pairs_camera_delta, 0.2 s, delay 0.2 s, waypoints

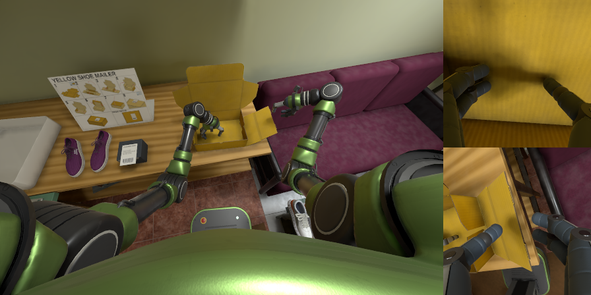R 299 -186 784, -27 16 95, 95 20 24, 37, tips 0 -28 146, 12 27 147, -12 27 146. L -56 -72 886, -1 45 89, 99 -10 6, 67, tips 0 43 145, 12 -43 147, -12 -41 147. Base. Camera 776, 0 -45 -89

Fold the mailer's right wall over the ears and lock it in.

R: position x=+41 y=+34 z=+62 rotation rx=+5.0 ry=+1.7 rz=+4.6 grip=+1 thumb thumb_x=+0 thumb_y=+0 thumb_z=+0 index index_x=+0 index_y=+0 index_z=+0 middle middle_x=+0 middle_y=+0 middle_z=+0 | L: position x=-1 y=+6 z=+10 rotation rx=-0.4 ry=-0.3 rz=+0.1 grip=+10 thumb thumb_x=+0 thumb_y=+6 thumb_z=+1 index index_x=+0 index_y=+0 index_z=+1 middle middle_x=+0 middle_y=-5 middle_z=+1 | base forward=+0 left=+0 turn_left=+0.0
